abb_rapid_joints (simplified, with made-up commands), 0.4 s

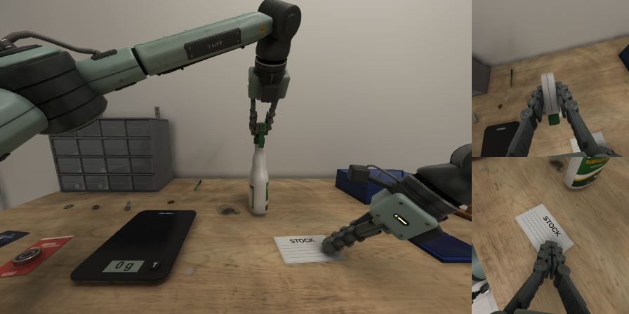R joints 0 112 15 133 -61 48 -4, 450 -201 25, 40 45 -80, 74 -67 0, 0. L joints 124 5 -80 71 -101 96 64, 631 -70 261, 68 0 -74, 0 -100 0, 24. Torso joints 227. Camera 162 0 263, 98 0 -19, 0 -100 0
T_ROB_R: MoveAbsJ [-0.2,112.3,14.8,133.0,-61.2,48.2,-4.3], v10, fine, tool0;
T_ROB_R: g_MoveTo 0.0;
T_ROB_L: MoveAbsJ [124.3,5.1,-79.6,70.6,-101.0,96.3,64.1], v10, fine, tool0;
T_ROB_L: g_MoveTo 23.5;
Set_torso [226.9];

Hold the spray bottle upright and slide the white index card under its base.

T_ROB_R: MoveAbsJ [-6.0,114.4,16.3,132.2,-63.0,42.5,-3.7], v60, fine, tool0;
T_ROB_R: g_MoveTo 0.5;
T_ROB_L: MoveAbsJ [124.3,5.0,-79.5,70.4,-101.1,96.2,63.9], v20, fine, tool0;
T_ROB_L: g_MoveTo 15.8;
